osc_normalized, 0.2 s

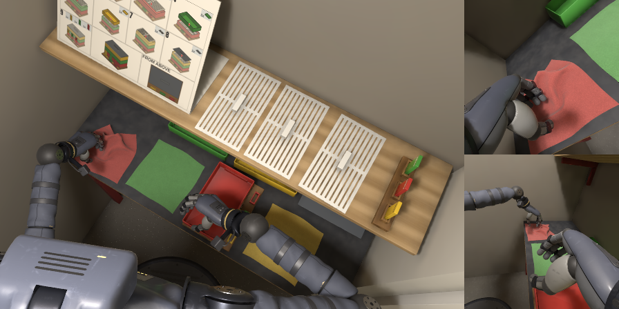R 306 -91 949, -23 51 -83, 74 64 20, 37, tips 15 21 124, 21 73 126, 4 73 125, -12 74 122, -27 76 109. L 513 292 763, -1 1 -100, -92 38 1, 37, tips 15 -21 124, 21 -73 126, 4 -73 126, -13 -73 122, -28 -75 109. Base. Camera 86 -214 2115, 35 3 -94, 15 -99 3

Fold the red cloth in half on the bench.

[0.054, 0.103, -0.048, -0.082, -0.040, 0.000, 0.22, 0.000, 0.000, 0.000, 0.000, 0.000, 0.000, 0.000, 0.000, 0.000, 0.000, 0.000, 0.000, 0.000, 0.000, 0.000, 0.000, 0.000, 0.000, 0.000, 0.000, 0.000, 0.22, 0.000, 0.000, 0.000, 0.000, 0.000, 0.000, 0.000, 0.000, 0.000, 0.000, 0.000, 0.000, 0.000, 0.000, 0.000, 0.000, 0.000, 0.000]
